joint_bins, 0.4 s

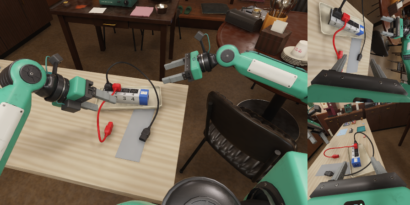R joints 78 -9 -77 69 103 -39 149, 547 375 133, -9 91 -41, 100 9 -2, 76. L joints 111 121 -91 119 122 -80 9, 339 532 149, 46 -52 -72, -2 -81 58, 74. Torso joints 482. Camera -14 297 552, 69 16 -71, 22 -98 0

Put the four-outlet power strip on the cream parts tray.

128 128 128 128 128 128 128 176 102 82 151 152 89 86 160 148 128
